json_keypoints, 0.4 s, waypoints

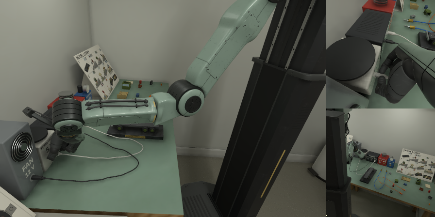R 715 -33 793, 48 4 -87, -32 -92 -22, 0, tips 19 43 128, 24 67 132, 8 54 76, -13 51 67. Base. Camera 524 531 1263, -28 -85 -46, -96 27 9
{"arm": {"points": [656.5, -38.0, 898.0, 717.8, -24.0, 795.3, 711.4, -42.4, 790.9], "thumb": [19.1, 42.7, 127.7], "index": [24.5, 67.0, 131.5], "middle": [8.1, 53.7, 75.7], "ring": [-13.4, 51.5, 67.2]}, "base": [0.0, 0.0, 0.000]}

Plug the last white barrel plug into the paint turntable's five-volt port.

{"arm": {"points": [655.7, -36.9, 898.8, 717.2, -22.6, 796.2, 710.8, -41.1, 791.8], "thumb": [25.8, 62.2, 117.2], "index": [28.8, 46.8, 118.2], "middle": [8.1, 53.7, 75.6], "ring": [-13.4, 51.5, 67.1]}, "base": [0.2, 0.0, 0.000]}
